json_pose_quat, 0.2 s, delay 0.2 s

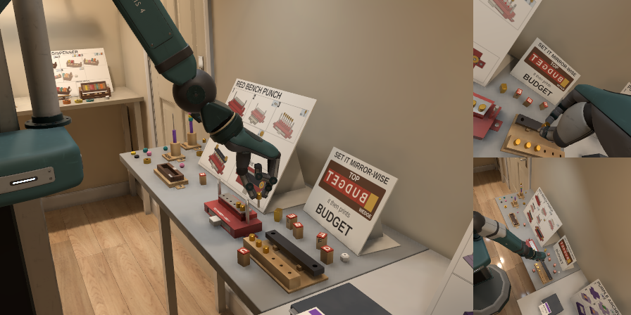R 224 504 136, 0 0 -100, 33 94 0, 0, tips 16 36 124, 16 57 125, 6 45 63. Base. Camera 897 98 474, -84 45 -32, 48 88 -3
{"arm": {"position": [0.224, 0.504, 0.136], "rotation": [0.002, 0.169, 0.986, 0.000], "gripper": 0.000, "thumb": [0.016, 0.036, 0.124], "index": [0.016, 0.057, 0.125], "middle": [0.006, 0.045, 0.063]}, "base": [0.000, 0.000, 0.000]}

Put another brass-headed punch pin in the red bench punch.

{"arm": {"position": [0.124, 0.521, 0.132], "rotation": [0.000, 0.076, 0.997, 0.001], "thumb": [0.017, 0.046, 0.121], "index": [0.018, 0.048, 0.122]}}
